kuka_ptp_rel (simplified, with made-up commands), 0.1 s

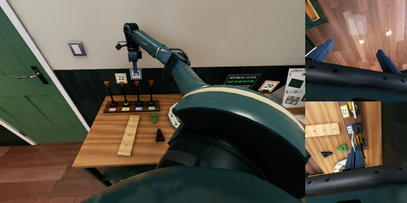R joints 88 52 -62 53 -107 110 -42, 537 -495 303, 1 1 -100, 64 -77 0, 1. L joints -30 79 54 122 94 -115 32, 291 438 285, 0 0 -100, -12 99 0, 110. Torso joints 433. Base. Head -53 40. Camera 81 -68 570, 46 -61 -64, -80 -60 0

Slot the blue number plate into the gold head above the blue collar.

R: PTP_REL {A1 -0.09, A2 -0.81, A3 -0.35, A4 -2.08, A5 -0.48, A6 -0.97, A7 -1.22}
R: GRIP(0.0)
L: PTP_REL {A1 -0.01, A2 0.06, A3 -0.03, A4 -0.01, A5 0.02, A6 0.04, A7 0.03}
